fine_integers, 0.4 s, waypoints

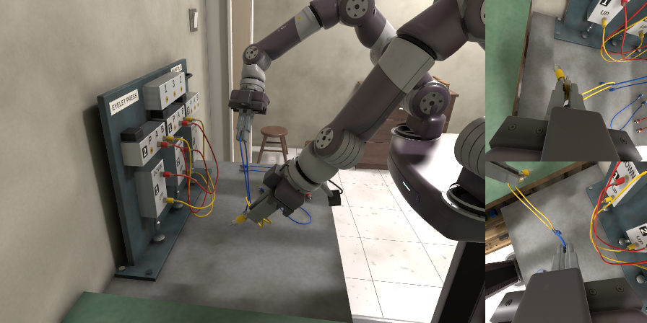R 549 -38 283, 11 54 -83, 98 -22 -2, 3. L 483 213 216, 62 -18 -76, -9 -98 17, 13. Base. Camera 430 777 592, 13 -90 -42, -99 -14 0
54882,-3763,28307,-21095,-16818,-6194,287,48290,21301,21553,27836,-390,9865,1255,0,0,0

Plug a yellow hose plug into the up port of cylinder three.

54892,-3763,28314,-21122,-16798,-6194,0,48290,21302,21562,27838,-392,9871,0,-14,3,3
